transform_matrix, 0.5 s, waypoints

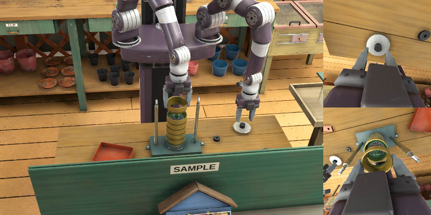R 397 -1 231, 0 0 -100, -1 -100 0, 82. L 318 332 63, 1 0 -100, 1 -100 0, 50. Base. Camera 1605 -217 1168, -78 10 -62, 11 99 2
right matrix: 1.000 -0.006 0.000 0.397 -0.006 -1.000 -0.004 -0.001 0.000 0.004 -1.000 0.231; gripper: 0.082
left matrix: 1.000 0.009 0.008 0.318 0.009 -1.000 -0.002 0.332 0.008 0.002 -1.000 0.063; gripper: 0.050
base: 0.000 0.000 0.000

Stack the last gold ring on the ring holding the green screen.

right matrix: 1.000 0.002 0.002 0.407 0.002 -1.000 0.000 0.000 0.002 0.000 -1.000 0.231; gripper: 0.073
left matrix: 1.000 0.008 0.008 0.318 0.008 -1.000 0.000 0.332 0.008 0.000 -1.000 0.063
